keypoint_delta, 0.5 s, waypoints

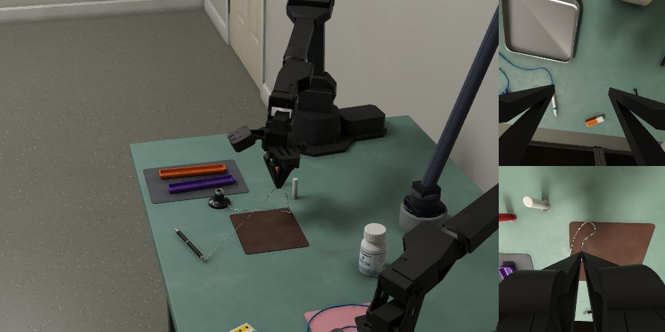R 65 899 1576, -4 100 1, 32 2 -95, 2. L 197 832 846, 2 100 0, 34 -1 -94, 66. Camera 1782, 0 48 88, 100 0 0

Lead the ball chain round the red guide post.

R510484608499500504501500496 L500500500
